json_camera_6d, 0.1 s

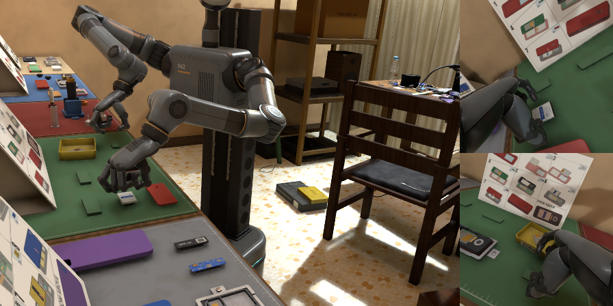R -364 -61 1284, 15 99 7, -89 16 -43, 23, tips 17 20 107, 26 73 109, 6 44 75, -13 40 66. L -234 90 951, -6 94 33, 79 -16 59, 22, tips 17 -19 107, 26 -72 108, 6 -44 74, -13 -40 66. Base. Camera 450, 6 -94 -34
{"right": {"position": [-0.364, -0.061, 1.284], "rotation": [0.437, -0.005, -0.900, -0.887, 0.164, -0.431], "gripper": 0.023, "thumb": [0.017, 0.020, 0.107], "index": [0.026, 0.073, 0.109], "middle": [0.006, 0.044, 0.075], "ring": [-0.013, 0.040, 0.066]}, "left": {"position": [-0.234, 0.090, 0.951], "rotation": [-0.608, -0.300, 0.735, 0.792, -0.159, 0.590], "gripper": 0.022, "thumb": [0.017, -0.019, 0.107], "index": [0.026, -0.072, 0.108], "middle": [0.006, -0.044, 0.074], "ring": [-0.013, -0.040, 0.066]}, "base": [0.000, 0.000, 0.000]}

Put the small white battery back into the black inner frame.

{"right": {"position": [-0.364, -0.061, 1.284], "rotation": [0.437, -0.005, -0.900, -0.887, 0.164, -0.431], "gripper": 0.023, "thumb": [0.017, 0.019, 0.107], "index": [0.026, 0.074, 0.109], "middle": [0.006, 0.044, 0.074], "ring": [-0.013, 0.040, 0.066]}, "left": {"position": [-0.234, 0.090, 0.951], "rotation": [-0.608, -0.300, 0.735, 0.792, -0.159, 0.590], "gripper": 0.021, "thumb": [0.018, -0.019, 0.108], "index": [0.026, -0.073, 0.108], "middle": [0.006, -0.044, 0.075], "ring": [-0.013, -0.040, 0.067]}, "base": [0.000, 0.000, 0.000]}
